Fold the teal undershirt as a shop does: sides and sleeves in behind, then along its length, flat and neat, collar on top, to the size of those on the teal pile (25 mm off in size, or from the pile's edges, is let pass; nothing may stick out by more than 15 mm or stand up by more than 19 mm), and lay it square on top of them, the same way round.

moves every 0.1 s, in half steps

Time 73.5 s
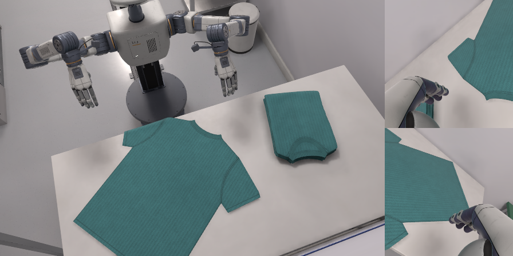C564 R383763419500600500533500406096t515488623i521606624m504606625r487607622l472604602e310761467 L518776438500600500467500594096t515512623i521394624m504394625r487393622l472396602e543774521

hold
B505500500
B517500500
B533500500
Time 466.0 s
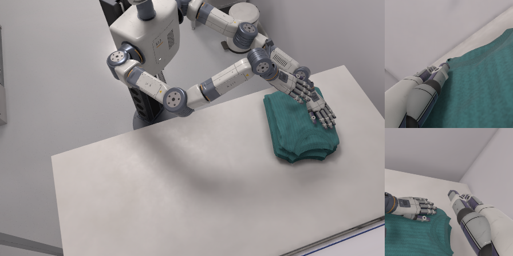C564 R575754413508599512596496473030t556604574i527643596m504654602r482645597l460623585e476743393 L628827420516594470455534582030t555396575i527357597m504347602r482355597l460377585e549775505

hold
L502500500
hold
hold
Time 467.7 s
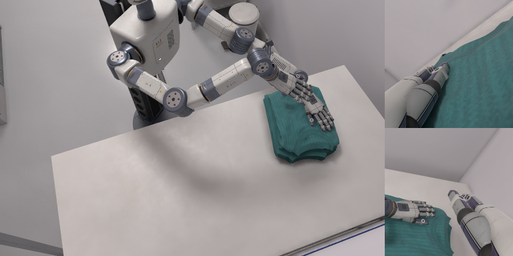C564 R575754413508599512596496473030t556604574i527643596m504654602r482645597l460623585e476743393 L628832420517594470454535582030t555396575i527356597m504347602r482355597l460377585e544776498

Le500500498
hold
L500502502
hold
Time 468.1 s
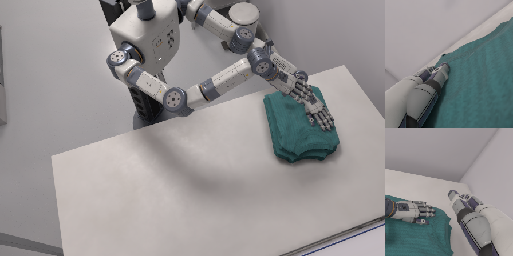C564 R575754413508599512596496473030t556604574i527643596m504654602r482645597l460623585e476743393 L628832420517594469454535582030t555396575i527356597m504347602r482355597l460377585e544776498

hold
hold
hold
L501488504e529502550
L500478508
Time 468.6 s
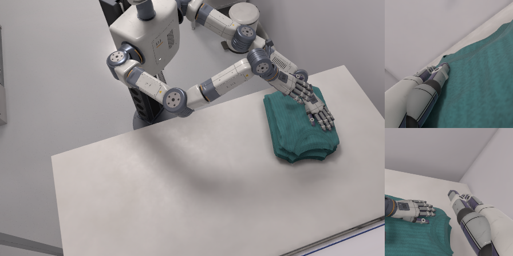C564 R575754412508599512596496473030t556604574i527643596m504654602r482645597l460623585e476743393 L628830419517594470454535582030t555396575i527356597m504347602r482355597l460377585e546776502

L500464518
L497448522
L497438532499500504500
L495432538500502508500
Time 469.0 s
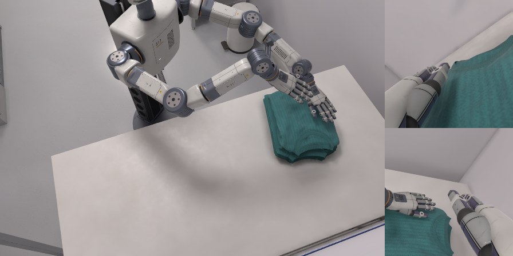C564 R575754413508599512596496473030t556604574i527643596m504654602r482645597l460623585e476743393 L627819426515594469454534582030t555396575i527357597m504347602r482355597l460377585e555770518

L496428542502502511500
L494428542502502511500
L494428544501502513500
L493428546503502513500e507454547
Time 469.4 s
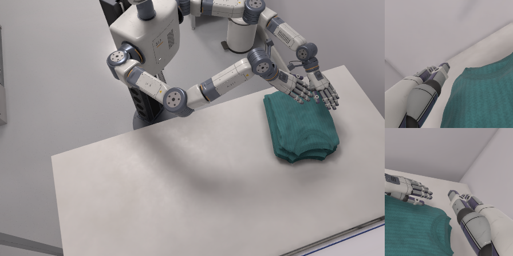C564 R575754413508599512596496473030t556604574i527643596m504654602r482645597l460623585e476743393 L626803435507595470452529583030t555396575i527357597m504347602r482355597l460377585e558761530

L495430548503502513500e506456543
L494430550503502513500e502462542
L491434553501502515500e502466544
L491434555501502515500
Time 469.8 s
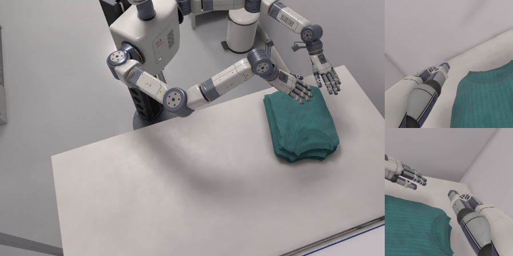C564 R575754413508599512596496473030t556604574i527643596m504654602r482645597l460623585e476743393 L624789446498596472450524584030t555396575i527357597m504347602r482355597l460377585e559752540

L491436557503500513500
L489436557503500513500
L489444553502502511500
L490452549502502511500
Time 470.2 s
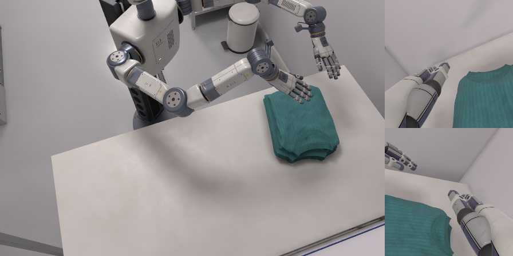C564 R575754413508599512596496473030t556604574i527643596m504654602r482645597l460623585e476743393 L621776458490596473449518584030t555396575i527357597m504347602r482355597l460377585e559746549

L493464539502502509500
L493474529501502506500
L496486516
hold
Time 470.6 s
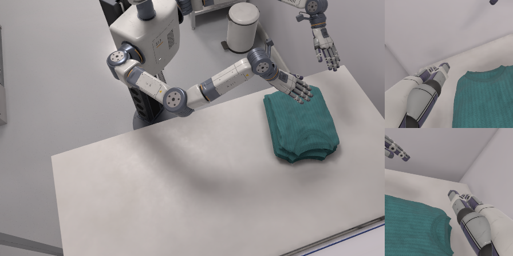C564 R575754413508599512596496473030t556604574i527643596m504654602r482645597l460623585e476743393 L620771464486595473449516585030t555396575i527357597m504347602r482355597l460377585e558744553

hold
hold
R495514497499500498500 L499508494500500498500
R489528493497498497500 L499516487501498496500
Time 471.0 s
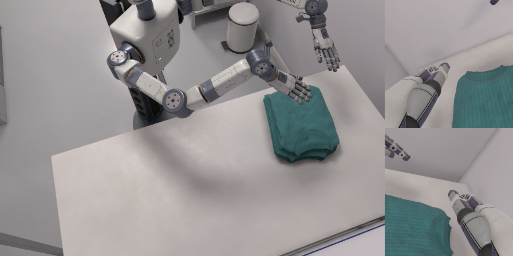C564 R575756412509599511596494473030t556604574i527643596m504654602r482645597l460623585e475744392 L620772463487596474449516585030t555396575i527357597m504347602r482355597l460377585e558744553

R484548488497498495500 L497528477499498494500
R481562483495498495500 L499538471500500492500e501510494
R479576483494496492500 L499548463499500487500e502510492
R477582482492494490500 L498552458499498485500
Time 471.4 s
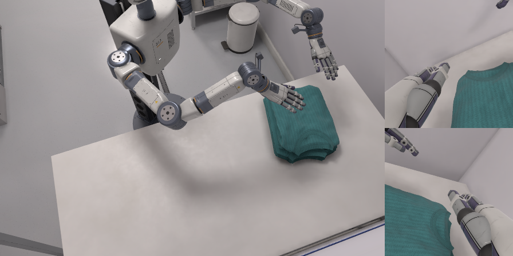C564 R571770409514599507596488476030t556604574i527643596m504654602r482645597l460623585e469754385 L620781456494596473450520584030t555396575i527357597m504347602r482355597l460377585e558746552

R477584482492496490500 L496556456499498487500
R481584483492496492500 L496556456499498487500
R487582485492496492500 L496556456499498485500
R489580485492496490500e461544481 L497558454499498485500
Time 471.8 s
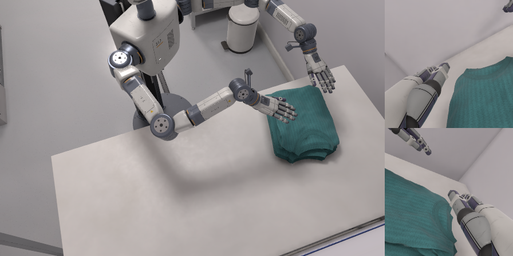C564 R568786405520598502596481479030t556604574i527643596m504654602r482645597l460623585e460766379 L619791447503596473451525584030t555396575i527357597m504347602r482355597l460377585e559751548

R491580486492494490500 L497560452497498485500
R493576486492494490500 L497560452497500485500e502518464
R496576489492496490500 L497560452499500487500
R498576489494496490500 L495562452498498489500
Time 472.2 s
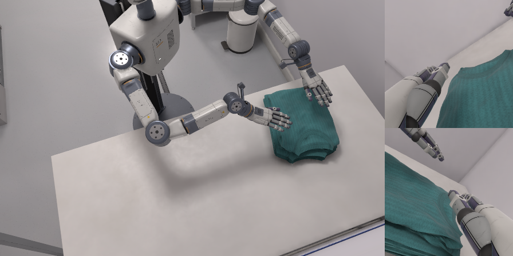C564 R567805402528596496595471485030t556604574i527643596m504654602r482645597l460623585e454775377 L619806436513595472453531583030t555396575i527357597m504347602r482355597l460377585e559755540

R505574489496494491500 L494564445496498491500
R509570488498494491500 L498564440495500495500
R511570490498492491500 L497566442495500497500
R508568492498492489500 L497568452495500497500
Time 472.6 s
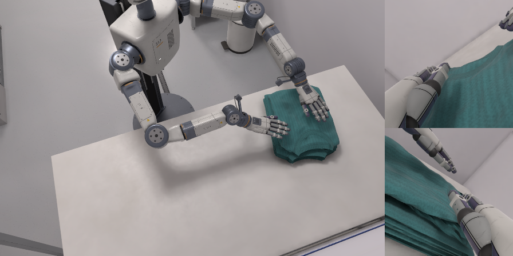C564 R568818400534594496593466490030t556604574i527643596m504654602r482645597l460623585e450784378 L618818425517594469454535582030t555396575i527357597m504347602r482355597l460377585e558764528

R505566495 L499566471
R502558499501498496500e496526509 L500558490
R501546502e498518508 L502546500
R500534500e499514506 L501536502
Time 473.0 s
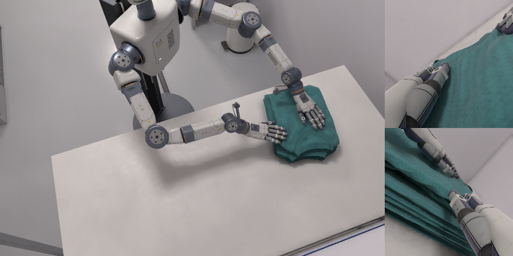C564 R569831400537593497592462492030t556604574i527643596m504654602r482645597l460623585e449790380 L618831421517593468455537581030t555396575i527357597m504347602r482355597l460377585e555774521

R500518500 L500518500
R498508500
Rm500500499
Ri500500501m500500499
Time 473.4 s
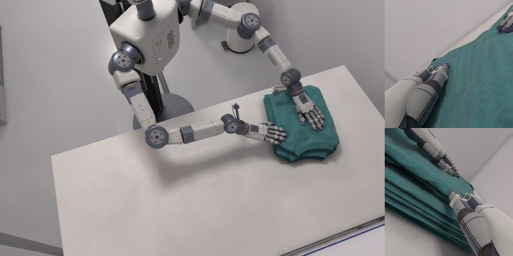C564 R569833399538593497592462492030t556604574i527644596m504653603r482645597l460623585e449792381 L618833421518593467455537581030t555396575i527357597m504346601r482355597l460377585e554776521

hold
Rm500500499 Lm500502502
R500500500m500500498
R498500501m500500497
R498500501 Lm500502502
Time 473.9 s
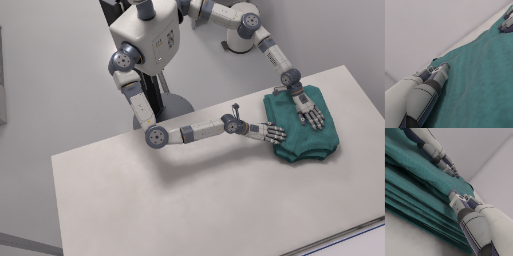C564 R569832400538593497592462492029t556604574i527644597m504652604r482645597l460623585e449792380 L618833421518593467455537581030t555396575i527357597m504346601r482355597l460377585e554776521

R498500501m501503493
Rm501503495 Lm500502503r500501501
Rm500502499
Rm500501501
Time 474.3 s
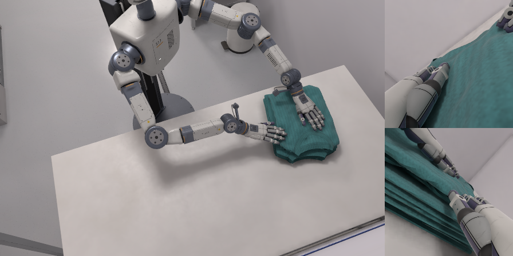C564 R568832400537593497592462492031t556604574i527644597m505655598r482645597l460623585e448792380 L618833421518593467455537581030t555396575i527357597m504346602r482355597l460377585e554776521

Rm500500502
Rm500498503 L500504500
R502506500 L500508500
R502512500 L500514500
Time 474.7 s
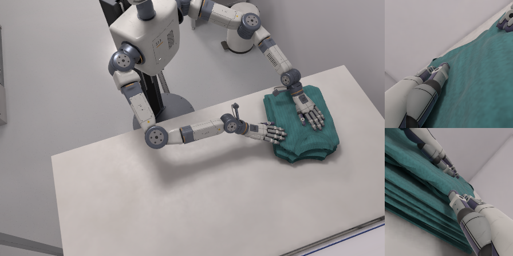C564 R569833400537593497592462492030t556604574i527644597m505654601r482645597l460623585e448792380 L618833421518593467455537581030t555396575i527357597m504346602r482355597l460377585e554776521

R500516500 L500516500
R500516498m500499501 L500518500m500503503
R500518498m500499502 L500520500m500504504
R500520500r500499501 L500522500l500500499
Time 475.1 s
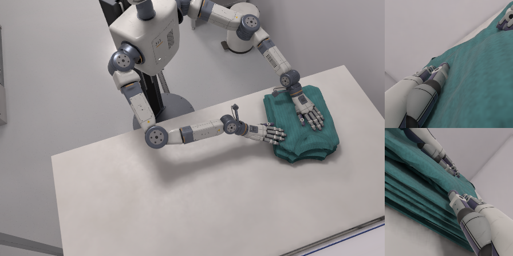C564 R569835400538592497592462492031t556604574i527645596m504655599r482646596l460623585e448793381 L618835421519592466455539581031t555396575i527356596m504344599r482355596l460377585e554778521

R500522500500500502500i500498501m500497504r500498502 L500524500m500505506r501501502
R502522499r500497503 L500524500t501500500m500506507
R502524499i500497503m500495506 L500526500i500502502m500507508r501502504l501501501
R500526498i500496504r500496504 L502528500m500508509
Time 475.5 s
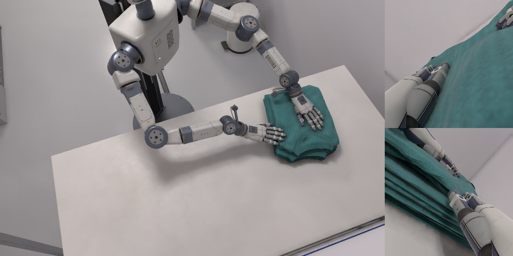C564 R569836400540592496591460492032t556604574i527645594m504656599r482647595l460623585e448795382 L618835421520592465455540580032t555396574i527355595m504343598r482353595l460376584e553780520

R500528498m501494507r501496505 L500530500i500503503m500509510r500503504
R500530498i501495505m501493508r501495506 L500532500507500506500m500509510r500502502l500501502
R500530498i501495506m501492509 Li501503504m500510511
Rm501491510r501494507
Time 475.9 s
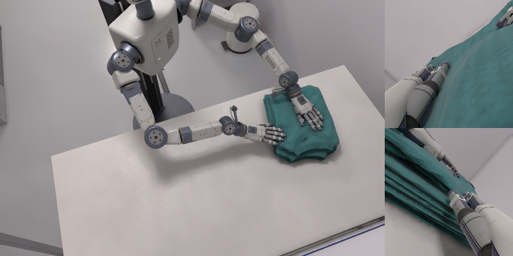C564 R569837400541591496591458492032t556604574i526645593m504657598r482647594l460623585e447796383 L618836421521591464455542579031t556396574i527355595m504344598r482354596l460376584e553781520

Ri501494507r501493508 Li501504504m500511512
Ri501494508m501490511 Li500504504m500511512
Ri501494508m501489511r501493509 Lm500512512r500501501l500501501
Ri501493508m501489511r502492509 Lm500512512r500501500
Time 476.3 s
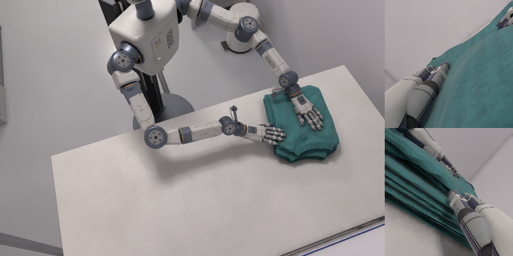C564 R569837400542591496590458492032t556604574i527645595m504656599r482647595l460623585e447796383 L618836420521591463456542579030t556396574i527356596m504345600r483354597l460377585e553781520

Rm502489511 Lm500512512
Rm502489511 Lm500512513r499501499
Rm501489511 Li500503504r499501499l499501501
R500526498i500494507m501489512r501493508 L500528502m500513513r499501499
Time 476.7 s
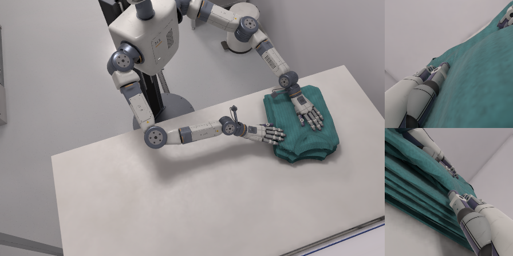C564 R569836400543590496590457492030t556604574i527644596m504654600r482645597l460623585e447796383 L618836420521591463456542579030t556396574i527356596m504345600r482354597l460377585e553781520

R500520498503500515500 L501522502512500509500r500500497
R501508496r501493507 L501512502m500514513r500499496
R501498494502500517500r501493506 L501502502514502510500i501503503r500499495
R501488496502500517500i500496503m501491509 L501492502514502510500r500501499
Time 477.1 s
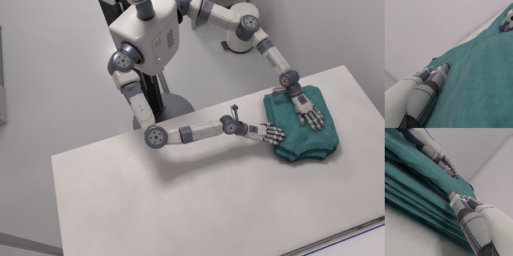C564 R569834400539592497592461492027t556604574i527641600m505651605r483642601l460623585e448794381 L618834421519592466455539580029t556396574i527358598m504347602r482354593l460378586e553778521

R502482499503500515500r500496503 L500484502512500509500r500502503
R503478507i500500499m500495505r500499501 L499482512509500506500i501500500r500502504l501499499
R503478521i500502498m500497502 L498480526507502504500i500498498m500508508r500501503
R504480536501500504500i500504496m500500499r500503497 L498482536i499497497m499505505r500502504
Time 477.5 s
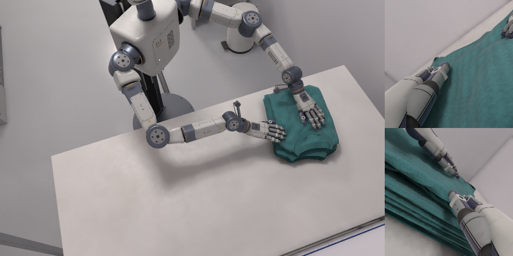C564 R569830400534594497594466492024t556604574i527639601m505646610r483639603l460623585e450789380 L618830422516594470455534582025t556396575i528359600m505353608r482355596l460378586e556773524

R506484545i500504496m500502498r499505496 L500486543501502502500m499502502
R507494547m500506494r499505496 L499496547m499499499r500500501
R507506549m499506494r499503497e519506515 L497506547500502502500m500497497r500499499e507494549
R504516542m499505495 L497514538500504500500m500496496e503500538
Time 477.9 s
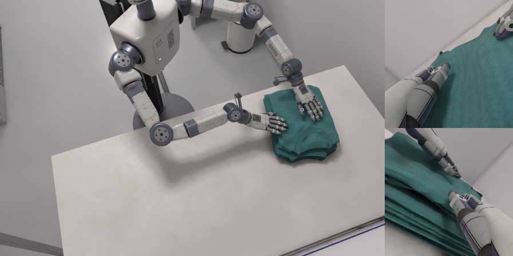C564 R570828410533594498594467492027t556604574i527643597m505649606r482645598l460623585e454790383 L617828432515594471455533583026t556396575i527357597m504354610r482356598l460377585e558771534

R503522531r500502497 L499522529m500496496
R502528517r500502497 L498528518m500496496
R503530507 L498532508m500497497
R500530500 L501530502
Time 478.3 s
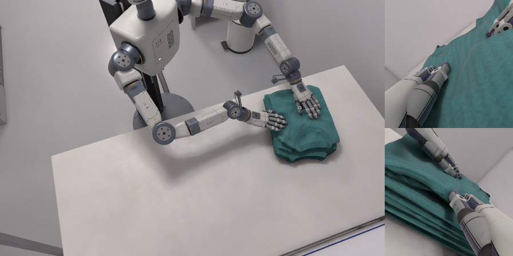C564 R571833416533594498594467492030t556604574i527644596m504654601r482644599l460623585e455793386 L617833437515594470457534584031t556396575i527356596m504346601r482355597l461377585e557773538

R500528500m501499501r500503496 L502530500501500502500
R500528500r500502497 L500528500
R500528498r500502497 L500530500i500502502m500504505r501502503l499501501
R500530498i500497504m502496505r500501497 L502532500m500505507l499502502
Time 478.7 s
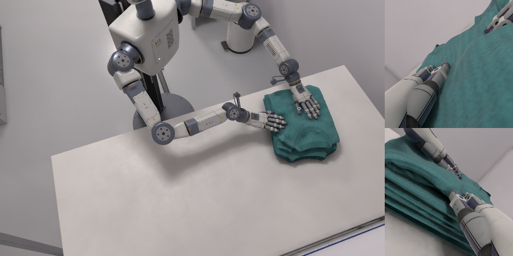C564 R571835416535593497593464492032t556604574i527646594m503657598r482646596l460623585e454796387 L617835437516593468457536583032t556396575i527355595m504343597r482353594l461376584e557776537

R502532499i500496505m502494506r500501497 L502534500m500507508r501504505
R502534499i500495506m502493508r500500498 L502536500t499500500i500504504m499508509r501505506
R500536498i500494507m502492509r500500498 L500540500r501506506
R500536498i500493508m502491510r500500497 L500542502i500504505m499509511r501506507l500503503
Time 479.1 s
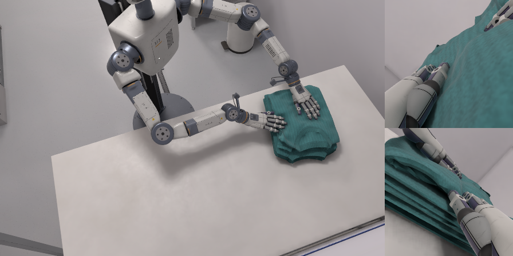C564 R571836416538593497592462492034t556604574i526647592m503658596r482648593l460623585e454797387 L617836437518592466458538582032t555396574i527355594m505343597r482353594l460376584e556778537

Ri500492510m503490511r500501497 Li500505506m499510512
Ri500491511m503489513r500500498 Lm499511513r501507508
Ri500490512m503488514r500499500 Li500506507m499512513r501508509l500503504
Ri501489513m503486516r500498501 Lt501500500m499513514r501508509
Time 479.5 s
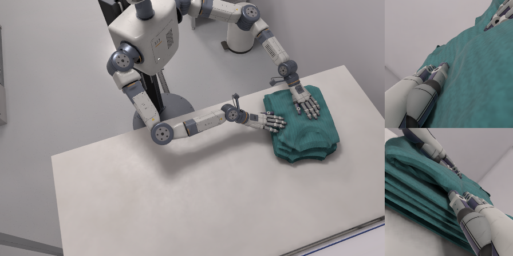C564 R571836416538592497592462492034t556604574i526648592m504658596r482650589l460623585e454798388 L617836436518592466458539582032t555396574i527355595m504343598r482353595l460376584e556779537

Ri501488513m503485516r500497504 Lm499513514r501508509l500504504
Ri501488513m503485517r500496505 Li501506506m500514514
Ri500488513m503484517r500496506 Li501506506r501508509
Ri500487513m503484517r500496506 Li501506506m500515514
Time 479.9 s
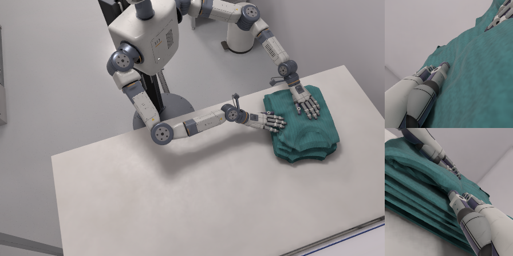C564 R571836416539592497592461492032t556604574i527646594m504656599r482647593l460623585e454798388 L617836436519592465458539582030t556396574i527357596m504345599r482354597l460378585e556779537

R500538498i500487513m503483517r500496506 L499544504t500500501m499515514r502508509
R500542498i500487513r500495507 L499546504i500505506
Ri500487513m503483516r500495507 Lt501501501m499515515r502508508l500502503
R500544498m503482516 Lt498500500
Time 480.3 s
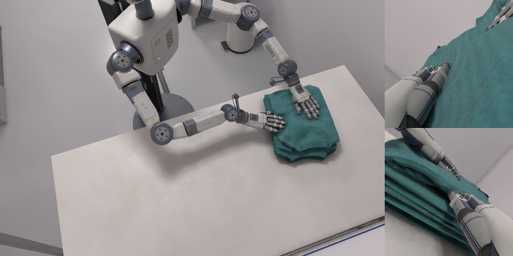C564 R571836416540592497591460492031t556604574i527644596m504655601r482646596l460623585e453798388 L617835436519592465458540582031t556396575i527357597m504345600r482355597l460377585e556779537

R500546498i500486513m503482516r500495506 L501548504t499500500m499516515
Rr500495506 Lm499516516r502509508
R498548500 L499550504t501500500m499517516
Ll500502502
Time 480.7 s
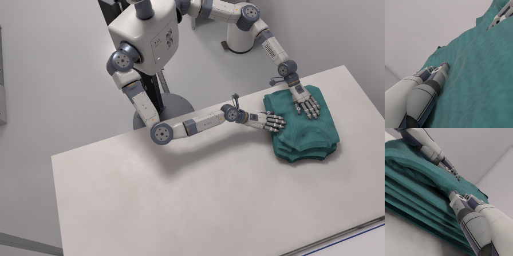C564 R571836416541591497591459492030t556604574i527644596m504654601r482646597l460623585e453799388 L617836436519592465458540582030t555396574i527357597m504345600r482355597l460378586e556779537

Rm503482516r500495506 Lr501508509
R499548498 Lm499517516l500501502
Rr500494506
Lm499518517
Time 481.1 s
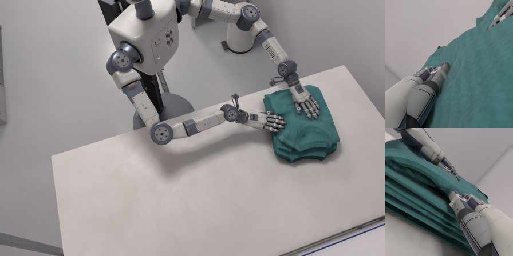C564 R571836416541591497591459492030t556604574i527643597m504654601r482645597l460623585e453799388 L617836436519591464458540581030t556396574i527357597m504345600r482355597l460377585e556780537

Rm503482516r500495505 Li500505505l500501501
Rr501494505 Ll499500500
Lm499519517
Rr501494506 Ll500501501
